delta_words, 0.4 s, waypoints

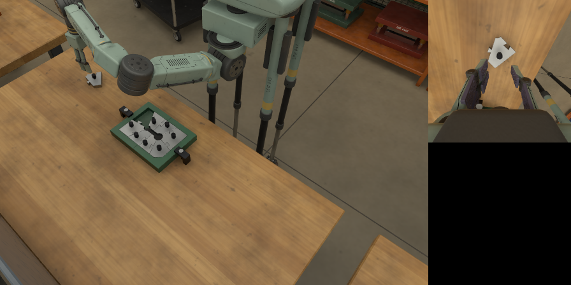R -468 863 1021, 1 100 0, 50 0 87, 46. Base. Camera 963, 0 80 60, 100 0 0

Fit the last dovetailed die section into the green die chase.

R left 11 down 17 away 8 cw 3
